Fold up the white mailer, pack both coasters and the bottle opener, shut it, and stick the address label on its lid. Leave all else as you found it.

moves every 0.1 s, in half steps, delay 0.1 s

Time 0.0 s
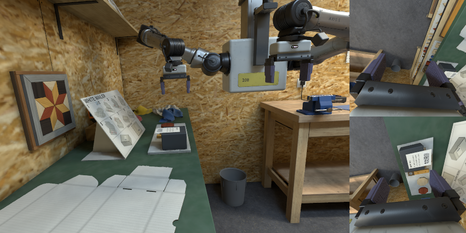C513 R497521453500600500400500502094e463450523 L583512399500600500400500502094e660478422

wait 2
R499502499499502499500
R496506496499506496500e493514504
R493510493497508494500e489526506
R490516490497510492500e484534507
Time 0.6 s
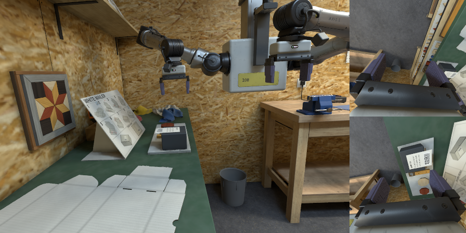C513 R497522452502600499400502505094e463452524 L583512399500600500400500502094e660478422

R490520487496514490500e483542506
R490526482496516487500e480548503
R492530477494518486500e479560501
R494536475494520483500e479568499
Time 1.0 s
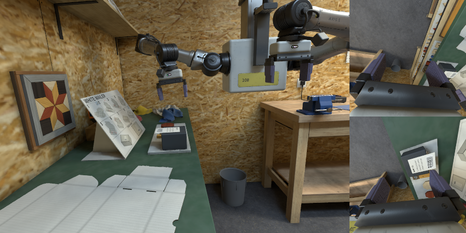C513 R494527449510599496402511515094e459460524 L583511399500600500400500502094e660478422

R500542469496520482500e480574489
R506548463497518480500e483578477
R513552456499516482500e484584470
R523552452499516482500e489582460
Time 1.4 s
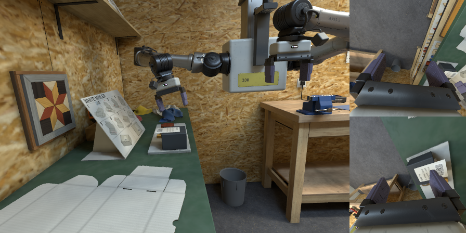C513 R495536442523597491407525529094e455476522 L583512399500600500400500502094e660478422

R533554445501514482500e494580446
R542554438503512483500e500578435
R554552432504510487500e507570422 Le501500501
R562546429504506490500e514558412
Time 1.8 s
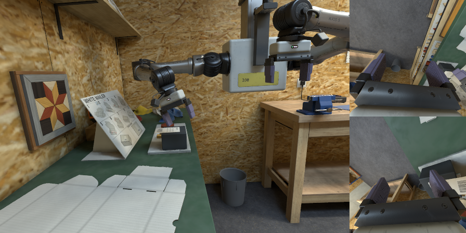C513 R501547431533594489414535537094e454494511 L583512399500600500400500502094e660477422

R574544421503504494500e521548400
R579538421504502499500e531534390
R576530426504500501500e535516394
R576522429504498507500e542504393
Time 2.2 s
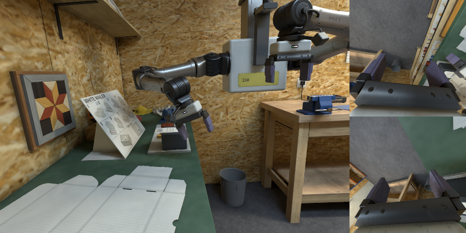C513 R518557414537592492417537541094e458504490 L583511399500600500400500502094e660477422

R575516431501500513500e548494395
R572510431499502516500e552478400
R565504435499502518500e558464402
R557496438497502523500e561456411
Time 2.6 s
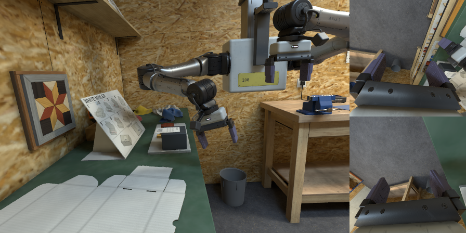C513 R532560401530595493414530542094e469503467 L583512399500600500400500502094e660477422

R548492441496504524500e564448419 Le500500500
R538488442493506524500e564440431 Le500500500
R528482446490508524500e562440441
R520476449487508524500e561438451
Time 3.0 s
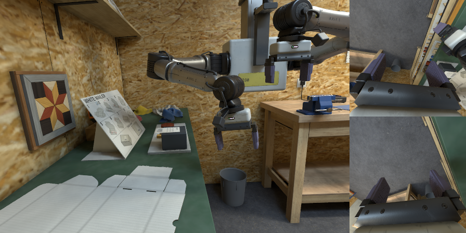C513 R543559387513599490411516544094e482492450 L583512399500600500400500502094e660477422

R514472452487508524500e557442460
R508470458487508521500e551448469
R503472463487506518500e542454477
R500476469490504516500e537460483
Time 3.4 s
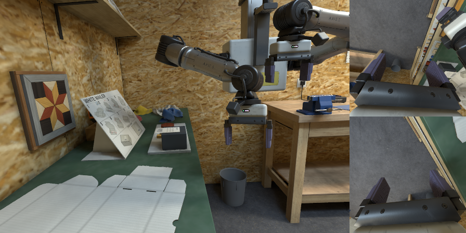C513 R546552376494598479413505549094e494480441 L583511399500600500400500502094e660477422

R500478475492504511500e530470487
R499482482493504510500e521476493
R499490490e513486496
R500496497497500503500
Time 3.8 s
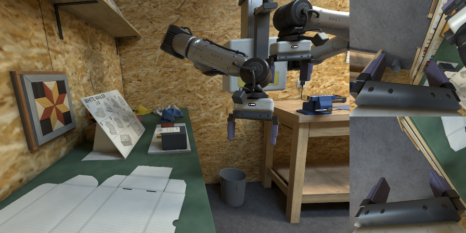C513 R546548371485595474414500551094e501473438 L583512399500600500400500502094e660477422

hold
R500500500500500500500
hold
hold
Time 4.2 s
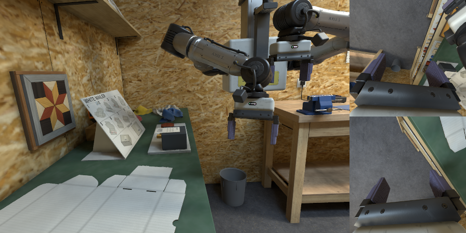C513 R546548371484595473414500551094e501472438 L583512399500600500400500502094e660477422

hold
L500504500500504500500
L499510501503508500500
L499516504503512500500
L499522504503516500500
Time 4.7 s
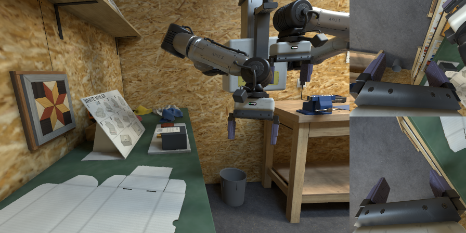C513 R546548371484595473414500551094e501472438 L583512399500600501400500505094e660478422

L499530504504522499500e499514499
L499534507506526500500e499512499
L497538508507530501500e499512499
L500544508508534500500e499516499
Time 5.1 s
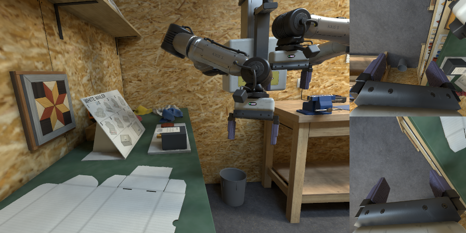C513 R546548371484595473414500551094e501472438 L582518400501600504402500521094e660481421

L500550511508538500500e501524499
L499556516508542503500e500530497
L500560517510546504500e497526497
L500562520513550504500e496528499
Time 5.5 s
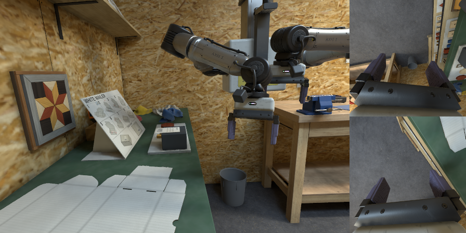C513 R546548371484595473414500551094e501472438 L582527402502600509410498543094e660486421

L500566523514552506500e496534499
L501568524513554507500e496534499
L501568524513556510500e497530500
L503568523511558511500e501530501
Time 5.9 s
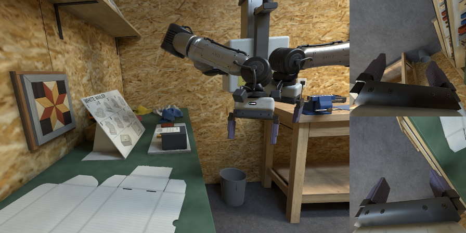C513 R546548371484595473414500551094e501472438 L582541406503598518432489573094e659492421

L500560517508558514500e499526501
L497554508507560516500e496520501
L494544497501560518500e496512501
L493536482496558518500e493506501
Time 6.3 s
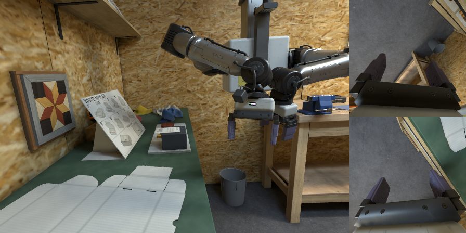C513 R546548371484595473414500551094e501472438 L582557411503597524477477594094e659498421

L492528472493558518500e490498501
L490524465490560518500e490494501
L490516462484560518500e492494500
L492516458483560517500e492494500
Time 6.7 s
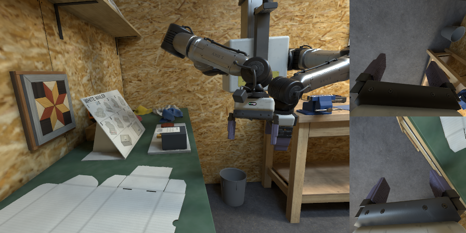C513 R546548371484595473414500551094e501472438 L580563406499598520522481596094e656498421

L492514458483560514500e486494500
L493512456483562511500e487492501
L494510458482562510500e490490501
L496510459482560510500e492494500
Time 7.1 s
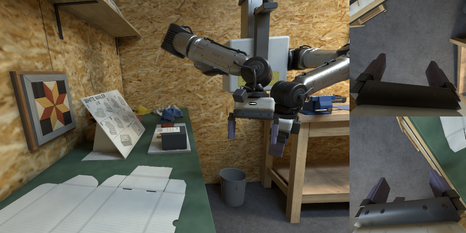C513 R546548371484595473414500551094e501472438 L579566396495599509564497577094e654497421

L497508458480558508500e494496500
L496508459480556506500e493494501
L496504459480556503500e490494501
L497502460480554500500e490496501
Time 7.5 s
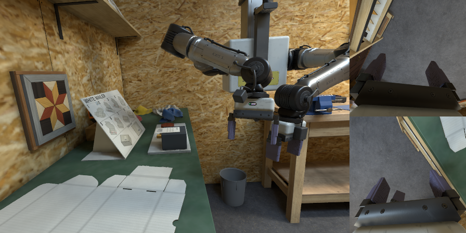C513 R546548371484595473414500551094e501472438 L578568388491600499588509547094e652496422

L500502460480552500500e493492501
L500502463480548500500e494496500
L500500466482546499500e494498500
L500498469483542497500e492494500
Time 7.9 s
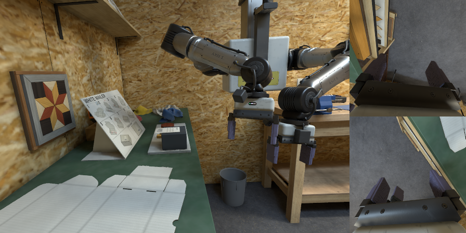C513 R546548371484595473414500551094e501472438 L577569379488599488599513503094e650495422

L499498470483538494500e492492503
L499498473484536496500e493494501
L500498477487532496500
L501496479487528496500
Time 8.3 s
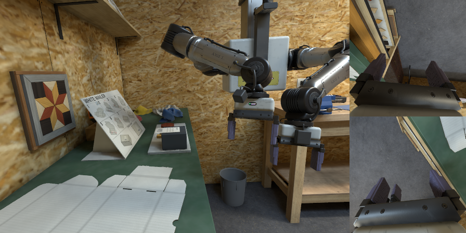C513 R546548371484595473414500551094e501472438 L577569373486597480596508472094e648494422

L501496482487524496500
L501498484490520496500
L501498487494514497500e496494501
L500498492496510499500
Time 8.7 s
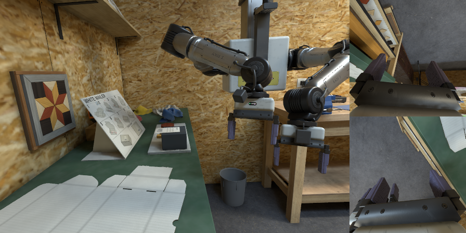C513 R546548371484595473414500551094e501472438 L578568369485596475589502454094e648494422

L500498494496506499500
hold
L500500500500502500500
hold
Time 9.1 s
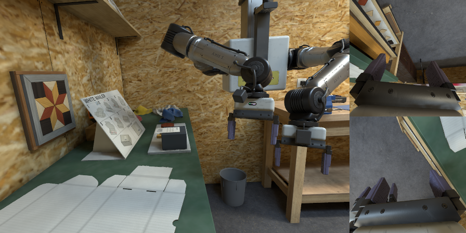C513 R546548371484595473414500551094e501472438 L578568367484595473586500449094e648493422

L500500500
R500500500500500500466 L500500500500500500460
R496508490 L500500500500500500460
R492522475 L500500500500500500460
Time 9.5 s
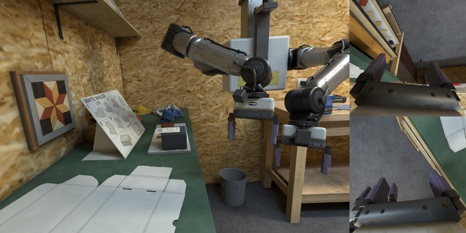C513 R546548371484595473414500551094e501472438 L578568367484595474586500449094e648493422

R484538456
R477550441 L500500500500500500460
R475558432 L500500500500500500460
R475560429 L500500500500500500462
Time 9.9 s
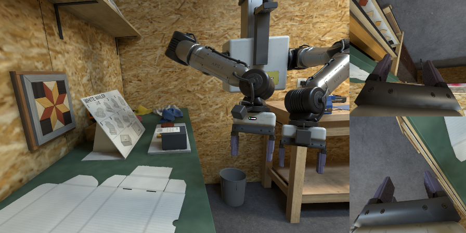C513 R542555362484595474414500551071e505479434 L578568367484595474586500449074e648493422

R477552438
R480542452
R486526469
hold
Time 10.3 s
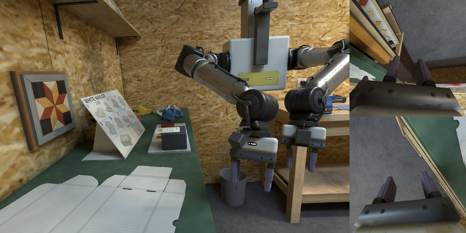C513 R537567348484595474414500551060e513491430 L578568367484595473586500449036e648493422

hold
hold
hold
B500499500
B500493497
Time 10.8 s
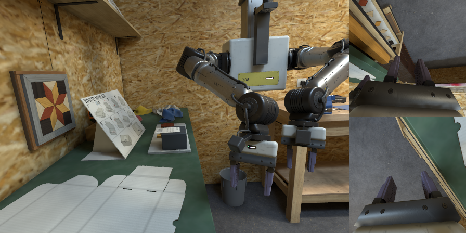C513 R537568348484595473414500551060e514493429 L578568367484595474586500449036e648493422

B500481491
R494500500 B500468485
B501456480
B502447475
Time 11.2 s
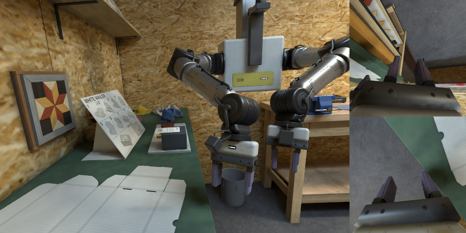C513 R522568350483595474416500554060e505493432 L564568368483595474584500446036e638493421

B502441472
B503437471
B506436471
B507438471
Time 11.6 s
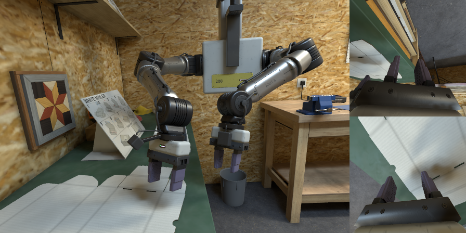C513 R487568357481595475420500559060e473493440 L529568372481595475580500440036e605493419

B507442472
B508449476
B507458480
B505469485
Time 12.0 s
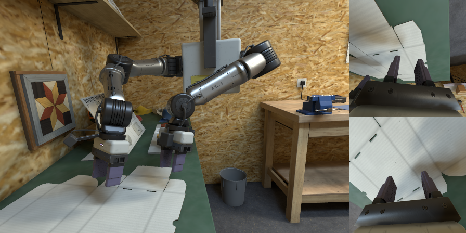C513 R443568366479595477425500566060e441493449 L487568377479595477574500433036e570494417

B504481491
hold
hold
hold
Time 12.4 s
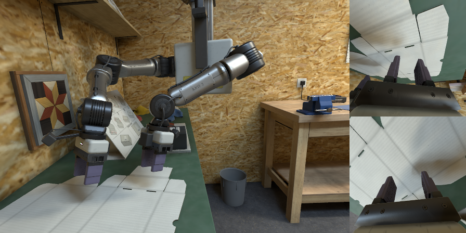C513 R433567368479595477427500568060e429493453 L477568379479595477573500432036e557493417

hold
hold
hold
hold
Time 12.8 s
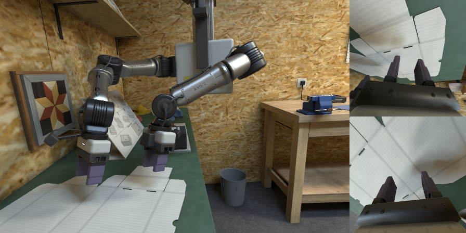C513 R434568368479595477427500568060e429493453 L478568379479595478573500432036e558493417

R501506501 L501506501
R499532501 L499532501
R497560503 L497560503
R499570504500502500500 L499570504
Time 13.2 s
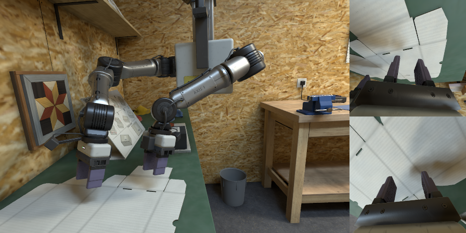C513 R434572368479595477427500568060e430495453 L478572378479595477573500432036e558495417

R500560503 L500560503
R499544499 L500544497
R500532500500498500500 L501532501
R513518504500492500500 L508516517500492500500e503492497
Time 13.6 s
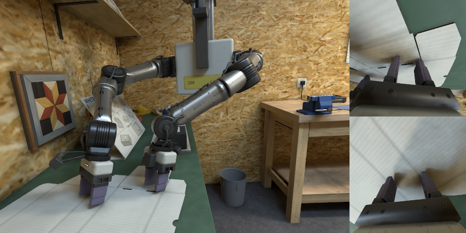C513 R433583368479595478427500569060e433504452 L477583379479595478573500432036e555505420

R527514510500484500500e496494501 L520516534500486500500e511478492
R540516517500478500500e494490503 L530516550501480499500
R548516523500478500500 L537516559501478499500
R551516525501478499500 L538516561501478499500e523484489
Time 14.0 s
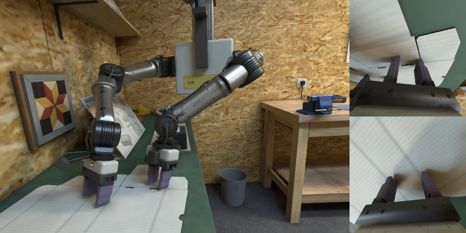C513 R438583369481595474420500560060e432502452 L480583384481595474580500440036e557501418

R554516523501476499500 L537516559501478499500e528500489
R555516524501476499500 L538516558504476499500e523496492
R557516523501476499500 L538516558504476499500e511492494
R558516524501474499500 L537516557501476499500
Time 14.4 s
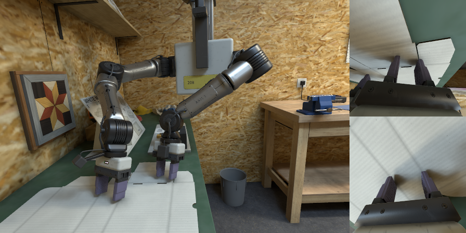C513 R446583371485595472412500548060e430500452 L486583392485595472588500453036e562497416

R561516524501474499500 L538516558501476499500
R562516523503474500500 L538516558504476499500
R564516524504476499500 L538516558504476499500
R564516524501476499500 L538516555503476500500
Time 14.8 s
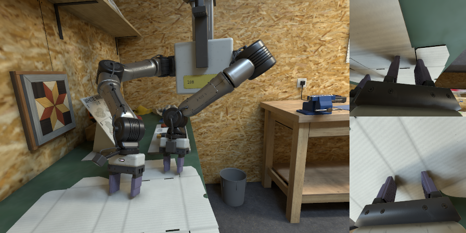C513 R458583374491595469404500529060e431499452 L492583402490595469596500471036e564494415

R557516520501478499500 L533516547503478500500
R540516517503484500500 L524516533503486497500
L517516523
R511516511 L511516517503498500500
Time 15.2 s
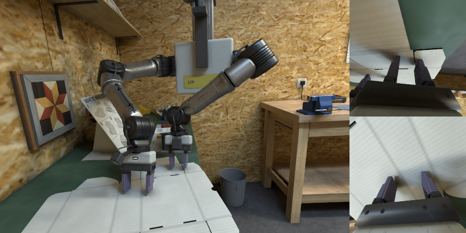C513 R466583375494595469401500517059e432499451 L496583408495595468599500483036e566493414

hold
hold
R508504511e501492499 L508490514
R508492511e500484497 L513464510504500501500e511468494
